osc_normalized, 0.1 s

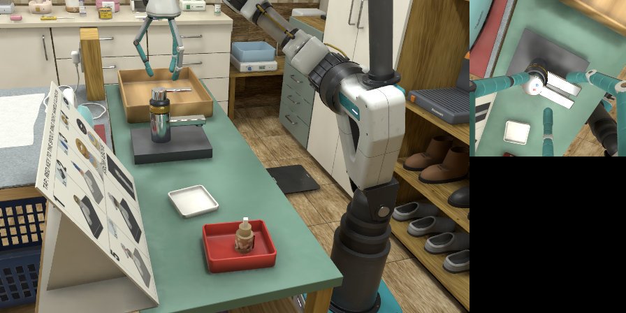R 558 -212 218, 0 0 -100, -100 -3 0, 62, tips 0 -37 199, 32 19 199, -33 20 200. Base. Camera 597 908 585, -18 -86 -48, -98 18 5

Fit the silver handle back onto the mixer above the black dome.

[-0.085, -0.088, 0.057, 0.000, 0.000, 0.000, 0.09, 0.000, -0.007, -0.003, 0.000, 0.000, 0.000, 0.000, 0.000, 0.000, 0.000, 0.000, 0.000]
